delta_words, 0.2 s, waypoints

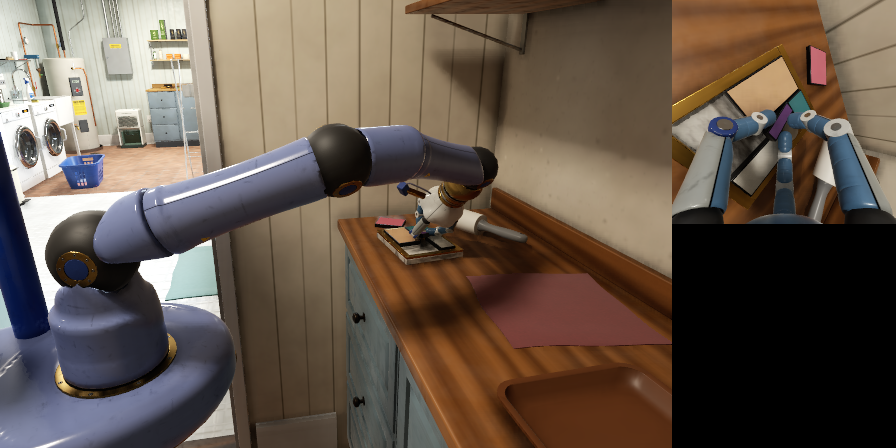R 189 363 966, -23 70 67, 72 -34 60, 18, tips 0 -19 146, 11 7 144, -16 11 146. Base. Camera 409, -1 34 94, 100 2 0

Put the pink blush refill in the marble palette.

R right 0 open 3t500500500i503502501m500500500 B500500500
